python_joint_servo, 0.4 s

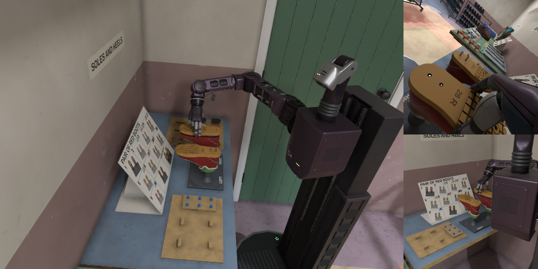R joints 101 83 -104 89 128 -75 -74, 408 -368 952, -3 2 -100, 27 96 1, 69, tips 13 -2 105, 20 81 107, 5 79 106, -8 36 47, -18 35 43. Torso joints 628. Base. Camera 669 707 1676, -21 -80 -56, -98 21 6
arm.servo_j([1.754, 1.445, -1.821, 1.553, 2.233, -1.313, -1.289])
arm.gripper.move(0.069)
arm.move_thumb(0.013, -0.002, 0.105)
arm.move_index(0.020, 0.081, 0.107)
arm.move_middle(0.005, 0.079, 0.106)
arm.move_ring(-0.008, 0.036, 0.047)
arm.move_little(-0.018, 0.035, 0.043)
torso.move(0.628)
base.move(0.000, 0.000, 0.000)

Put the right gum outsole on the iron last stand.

arm.servo_j([1.713, 1.441, -1.834, 1.548, 2.239, -1.271, -1.323])
arm.gripper.move(0.054)
arm.move_thumb(0.013, 0.009, 0.106)
arm.move_index(0.020, 0.079, 0.107)
arm.move_middle(0.005, 0.070, 0.105)
arm.move_ring(-0.009, 0.036, 0.047)
